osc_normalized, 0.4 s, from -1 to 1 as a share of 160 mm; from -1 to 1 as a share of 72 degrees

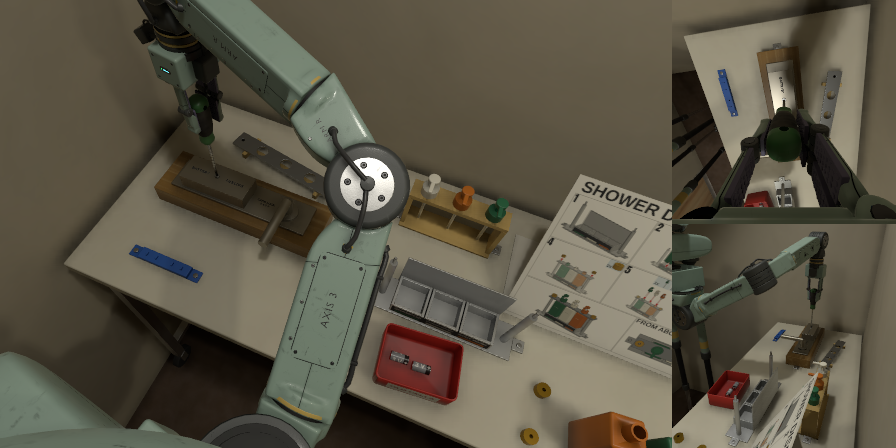R 603 408 253, 0 0 -100, 100 3 0, 31. Base. Camera 253 -38 797, 47 23 -85, 54 -84 7

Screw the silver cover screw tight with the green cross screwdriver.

[0.002, 0.002, -0.001, -0.003, 0.005, -0.631, 0.64, 0.000, 0.000, 0.000]
